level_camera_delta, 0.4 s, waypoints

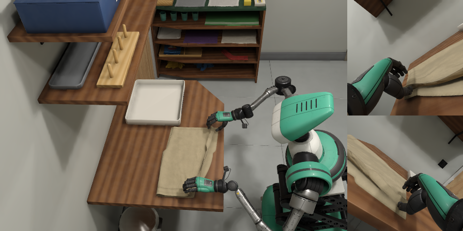R 120 1506 1360, -53 85 -1, -85 -53 1, 40, tips 15 19 124, 21 74 125, 4 74 125, -12 75 122, -28 77 109. L -30 1506 963, -70 71 9, 71 70 -7, 40, tips 15 -19 124, 21 -74 125, 4 -74 125, -12 -75 121, -27 -77 109. Base. Camera 1552, -5 71 70, 100 7 0

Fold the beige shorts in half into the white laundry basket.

R526416497501500484500t500499500i500500500m500500500r500499501l500500500 L546420491498500485499t500500500i500500500m500500500r500500500l500500500 B500500500
